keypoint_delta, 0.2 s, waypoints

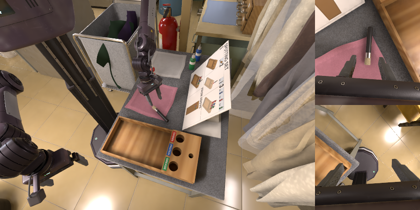R -340 521 85, 0 100 0, -85 0 -52, 110. L -46 601 439, 22 94 -26, -77 0 -63, 50. Base. Camera 701, -5 83 56, 100 6 0

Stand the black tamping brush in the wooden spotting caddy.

L500500500515500512485500488 B500500500
